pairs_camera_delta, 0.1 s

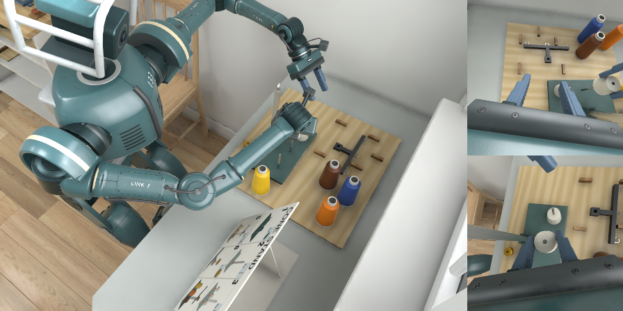R 183 -83 1125, 14 5 99, 97 21 -15, 38. L 264 -200 1182, 46 83 31, -73 55 -40, 52. Base. Camera 1770, -1 -58 -81

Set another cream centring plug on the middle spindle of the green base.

R: position x=+0 y=+3 z=+2 rotation rx=-0.4 ry=+0.3 rz=-0.2 grip=-2 | L: position x=+0 y=+0 z=+0
